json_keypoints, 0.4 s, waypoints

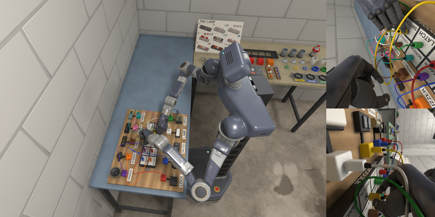R 436 -45 69, 71 21 -67, -17 98 12, 2, tips 14 35 124, 16 59 125, 7 45 63, -11 43 56, -22 42 51. L 531 65 160, 67 -3 -74, 13 99 8, 13, tips 15 -28 124, 15 -67 125, 7 -43 74, -10 -40 66, -21 -39 59. Base. Camera 451 696 1289, -5 -61 -79, -100 9 0
{"right": {"points": [351.4, -69.8, 150.3, 438.3, -55.2, 68.0, 434.5, -34.0, 70.7], "thumb": [14.1, 35.1, 124.1], "index": [15.7, 58.7, 125.4], "middle": [6.9, 45.0, 63.0], "ring": [-10.5, 42.9, 55.8], "little": [-21.9, 41.6, 50.8]}, "left": {"points": [449.8, 68.1, 249.0, 532.7, 80.7, 161.7, 528.5, 48.5, 159.1], "thumb": [14.5, -27.5, 124.3], "index": [15.0, -66.7, 125.3], "middle": [6.6, -43.4, 73.7], "ring": [-10.0, -40.0, 65.7], "little": [-21.1, -39.5, 59.4]}, "base": [0.0, 0.0, 0.000]}

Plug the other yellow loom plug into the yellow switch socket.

{"right": {"points": [352.8, -69.8, 147.2, 439.2, -54.5, 64.8, 435.7, -35.0, 67.2], "thumb": [16.9, 48.2, 120.0], "index": [17.7, 44.8, 120.4], "ring": [-10.7, 43.2, 55.6], "little": [-21.3, 41.1, 51.2]}, "left": {"points": [450.2, 67.9, 248.8, 533.1, 80.6, 161.4, 528.9, 48.2, 158.9], "thumb": [14.7, -27.6, 124.3], "index": [15.4, -66.7, 125.0], "middle": [6.5, -43.5, 73.9], "ring": [-10.2, -40.1, 65.4], "little": [-21.6, -39.4, 58.9]}}
